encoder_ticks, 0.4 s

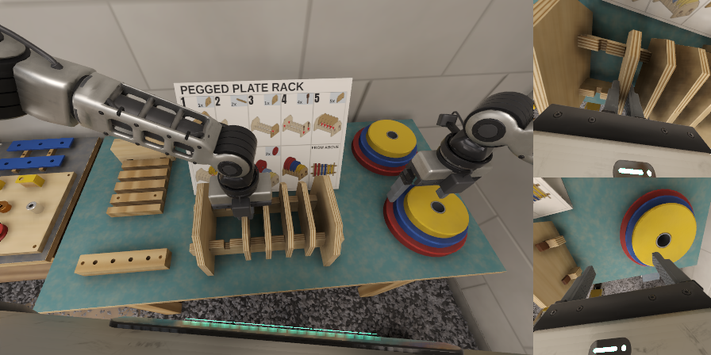R joints 53 66 -70 112 72 -83 36, 383 -301 158, 0 0 -100, 15 -99 0, 100. L joints 84 25 -116 113 73 -67 101, 330 68 119, -1 0 -100, 15 -99 0, 12. Torso joints 472. Base. Head 4 56. Camera 111 5 593, 56 4 -83, 7 -100 0
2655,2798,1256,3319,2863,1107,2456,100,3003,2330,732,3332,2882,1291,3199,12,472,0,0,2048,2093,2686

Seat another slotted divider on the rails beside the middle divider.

2655,2798,1256,3319,2863,1106,2456,100,2994,2327,727,3324,2873,1296,3198,25,472,0,0,2048,2093,2685
